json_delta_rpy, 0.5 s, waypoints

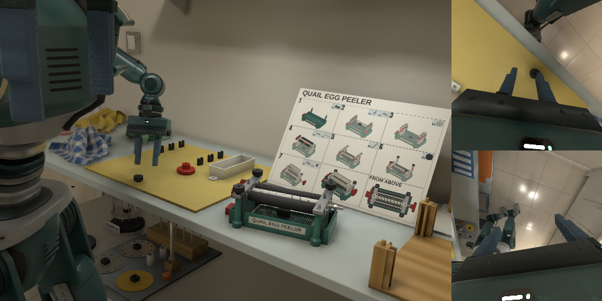R 303 -373 1243, 0 0 -100, 0 -100 0, 110. L 98 407 920, 0 -29 -96, -100 3 -1, 39. Base. Camera 481 -707 1304, -14 95 -28, 99 16 4

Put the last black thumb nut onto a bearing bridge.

{"right": {"position": {"x": 0.5, "y": 0.0, "z": 0.1}}, "left": {"position": {"x": -22.2, "y": -1.3, "z": -9.5}, "rotation": {"roll": -0.3, "pitch": 0.2, "yaw": 0.3}}, "base": {"forward": 0.2, "left": 0.1, "turn_left": 0.0}}
